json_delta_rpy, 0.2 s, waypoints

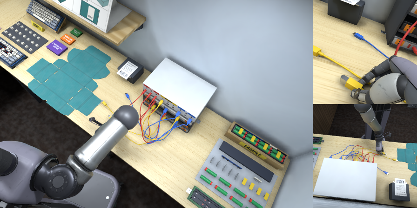R 442 -83 13, 24 42 -88, 87 -50 0, 1, tips 13 30 105, 13 49 105, 6 37 61, -9 34 55. Base. Camera 81 -424 1130, 44 12 -89, 36 -93 5

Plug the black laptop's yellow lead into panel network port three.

{"arm": {"position": {"x": 0.1, "y": 0.2, "z": 0.2}, "rotation": {"roll": 0.0, "pitch": -0.1, "yaw": -0.6}, "grip": 0.00, "thumb": {"thumb_x": 1.0, "thumb_y": 11.5, "thumb_z": -4.5}, "index": {"index_x": 1.8, "index_y": -10.9, "index_z": -4.4}, "middle": {"middle_x": 0.0, "middle_y": 0.0, "middle_z": -2.9}, "ring": {"ring_x": 0.0, "ring_y": 0.0, "ring_z": -2.4}}}
